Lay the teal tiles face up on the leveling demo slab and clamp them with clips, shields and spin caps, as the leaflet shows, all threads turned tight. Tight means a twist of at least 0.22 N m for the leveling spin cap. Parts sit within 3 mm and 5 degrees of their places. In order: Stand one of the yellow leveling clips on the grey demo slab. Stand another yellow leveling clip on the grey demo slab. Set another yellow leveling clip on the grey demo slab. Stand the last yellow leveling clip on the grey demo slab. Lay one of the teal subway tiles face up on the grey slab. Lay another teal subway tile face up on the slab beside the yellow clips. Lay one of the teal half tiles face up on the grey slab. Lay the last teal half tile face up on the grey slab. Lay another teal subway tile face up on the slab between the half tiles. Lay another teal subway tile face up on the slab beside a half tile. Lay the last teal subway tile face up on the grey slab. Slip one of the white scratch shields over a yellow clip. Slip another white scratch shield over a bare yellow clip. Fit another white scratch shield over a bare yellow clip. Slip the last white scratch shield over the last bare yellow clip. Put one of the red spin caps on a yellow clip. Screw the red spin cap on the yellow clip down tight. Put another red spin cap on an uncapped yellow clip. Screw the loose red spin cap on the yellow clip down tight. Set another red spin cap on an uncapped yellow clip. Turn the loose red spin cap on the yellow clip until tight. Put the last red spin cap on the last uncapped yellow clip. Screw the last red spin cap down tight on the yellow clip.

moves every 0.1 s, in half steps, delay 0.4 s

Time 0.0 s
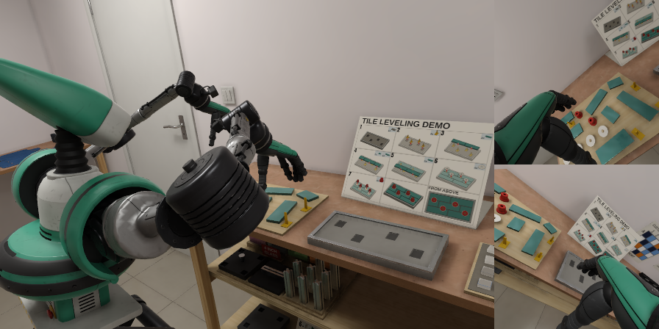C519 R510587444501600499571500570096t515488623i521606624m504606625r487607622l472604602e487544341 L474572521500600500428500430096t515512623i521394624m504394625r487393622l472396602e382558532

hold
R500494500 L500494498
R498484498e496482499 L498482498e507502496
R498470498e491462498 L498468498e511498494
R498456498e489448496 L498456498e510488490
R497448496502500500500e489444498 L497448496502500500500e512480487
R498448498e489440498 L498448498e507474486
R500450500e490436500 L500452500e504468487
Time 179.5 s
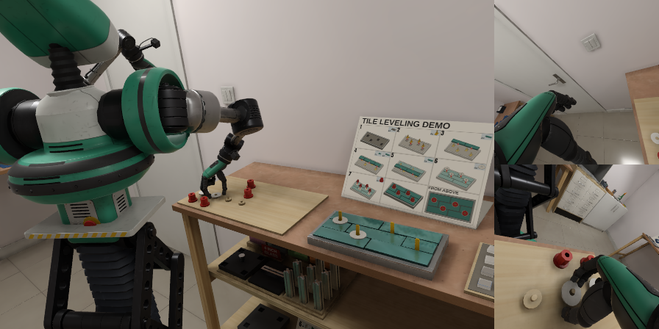C519 R453638560497600500403497476042t516511625i524569626m506568625r490540566l479539559e494553498 L407533585501600500481500402096t515512623i521394624m504394625r487393622l472396602e338533535

R502492498r500500497l501501498
R504482499r500500497l500500498
R504474499
R504472499t502511498r500501497l500500498
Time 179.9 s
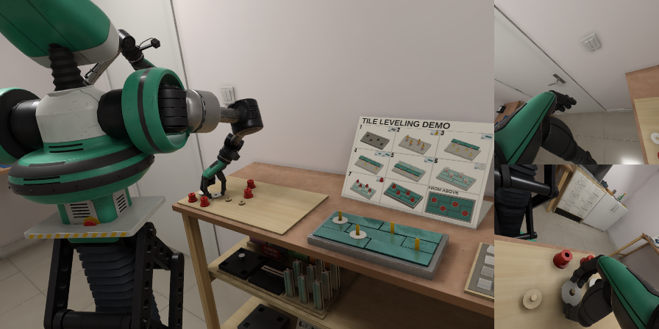C519 R453638560497600500403497476035t516517624i524567626m506566625r490540562l479539556e494553498 L407533585501600500481500402096t515512623i521394624m504394625r487393622l472396602e338533535

Rt502510499i499493499m500497499l500501498
R500492498t502508499i499494499m500498499
Rr499501499l500501499
Rl500501499
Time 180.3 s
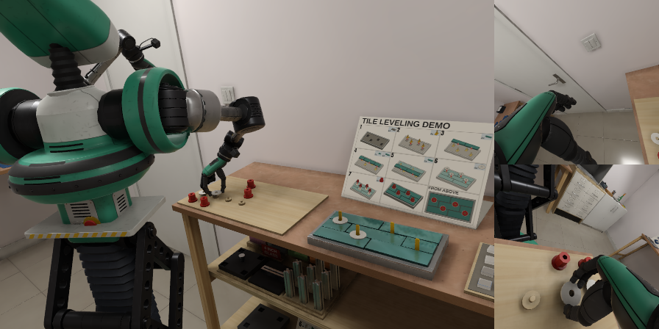C519 R453635560497600500403497476034t514516625i524566626m506565625r490540559l479539553e495552498 L407533585500600500481500402096t515512623i521394624m504394625r487393622l472396602e338533535

R500494500r499502499
R502470500
R507444495500496500500
R532438477500480500500
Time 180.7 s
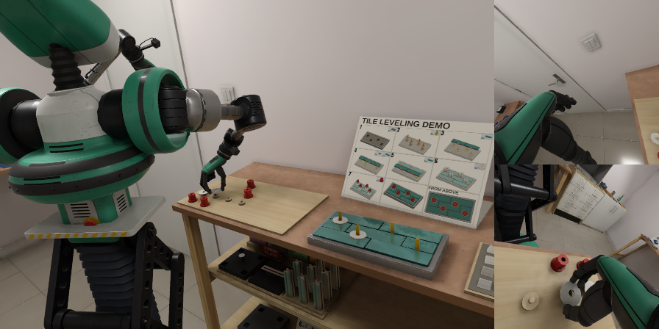C519 R453633559497600500403497476035t516516624i524566626m506565625r490541557l479541552e496550497 L408533585500600500481500402096t515512623i521394624m504394625r487393622l472396602e338533535

R558452456500462500500
R582474441500450498500t501510499i499493498
R595490432498442498500t501511499i499492498m500497499
R600498427498438498500t501512499m500496499
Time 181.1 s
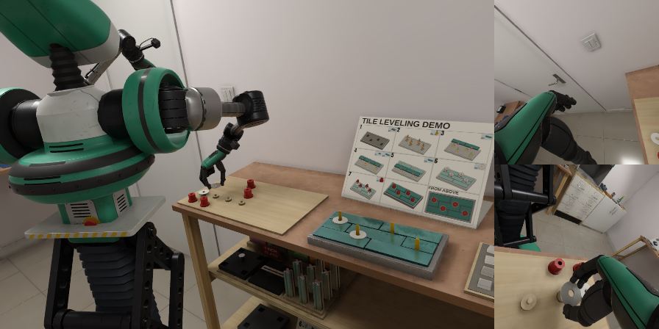C519 R454626559497600500404497474035t516516624i524566626m506565625r490543556l478541551e498547496 L407533585500600500481500402096t515512623i521394624m504394625r487393622l472396602e338533535

R600498429498438498500e527482472
R600498429498438498500t502512498e528480468
R600498427498438498500l500501500e530482465
R600500427498438498500e531484459
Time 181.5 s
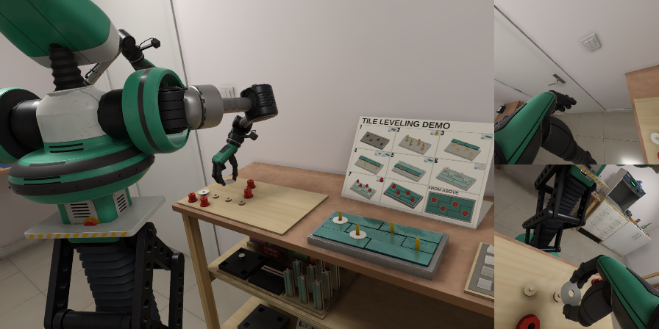C519 R471621546498600499419497442035t516516624i524566626m506565625r490543556l478541551e505543491 L408533585501600500481500402096t515512623i521394624m504394625r487393622l472396602e338533535

R598500427498436498500
R600500427498436498500
R600500427498438498500
R600500427498438498500
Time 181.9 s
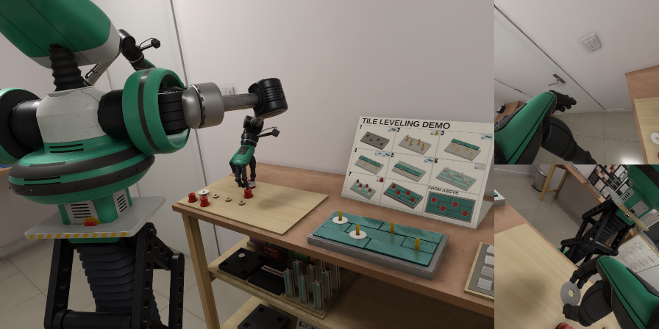C519 R490620532499600498451498413034t516516624i524566626m506564625r490543556l478542551e511540484 L407533585501600500481500402096t515512623i521394624m504394625r487393622l472396602e338534535

R597500425498438498500
R599500425498438498500
R599500425498438498500
R597500425500438498500
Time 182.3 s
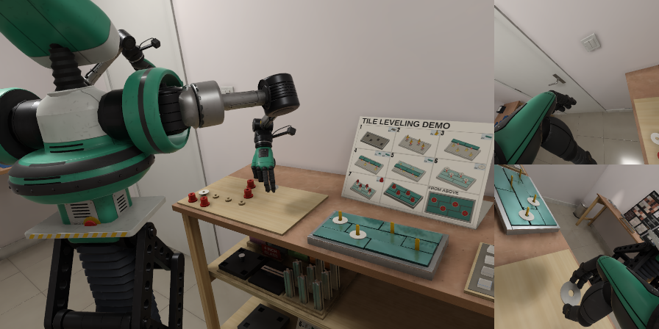C519 R510620517500600497492497400034t516516624i524566626m506564625r490543556l478542551e518537473 L408533585501600500481500402096t515512623i521394624m504394625r487393622l472396602e338534535

R597500424500440498500
R595500422500442498500
R594500418500442498500
R591502416500444498500
